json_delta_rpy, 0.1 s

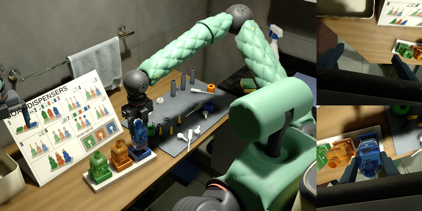R 533 135 973, 0 0 -100, 2 -100 0, 51. L 598 557 1137, 0 0 -100, 0 -100 0, 110. Camera -268 643 1776, 64 -48 -59, -60 -80 -1

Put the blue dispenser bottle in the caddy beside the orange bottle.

{"right": {"position": {"x": 0.6, "y": -0.3, "z": 0.7}, "grip": 0.43}, "left": {"position": {"x": 0.1, "y": -0.1, "z": 0.0}}}
